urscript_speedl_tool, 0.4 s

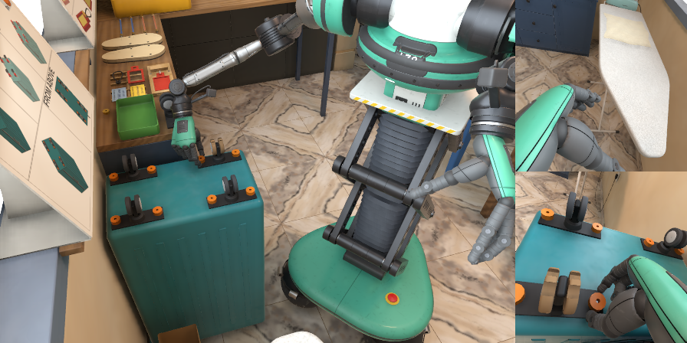R -194 837 964, 25 97 -1, -7 1 -100, 18, tips 16 24 124, 15 69 125, 6 44 70, -9 39 62, -21 39 56. L 260 458 381, -67 70 -23, -51 -21 84, 96, tips 15 12 123, 21 -106 124, 4 -106 125, -13 -107 122, -28 -104 102. Base. Camera 1568, -1 68 73, 100 2 0

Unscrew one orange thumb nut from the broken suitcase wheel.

speedl(in_tool([-0.002, -0.004, -0.002, -0.21, 0.01, 0.78]), a=5) # right
rq_move(231) # right
set_thumb([-0.001, 0.017, 0.000]) # right
set_index([0.000, -0.015, 0.000]) # right
set_middle([0.000, 0.000, 0.011]) # right
set_ring([-0.002, 0.002, 0.011]) # right
set_little([-0.001, 0.000, 0.008]) # right
speedl(in_tool([0.000, 0.000, 0.000, 0.00, 0.00, 0.00]), a=5) # left
rq_move(0) # left
set_thumb([0.000, 0.000, 0.000]) # left
set_index([0.000, 0.000, 0.000]) # left
set_middle([0.000, 0.000, 0.000]) # left
set_ring([0.000, 0.000, 0.000]) # left
set_little([0.000, 0.000, 0.000]) # left
set_base([0.000, 0.000, 0.000])
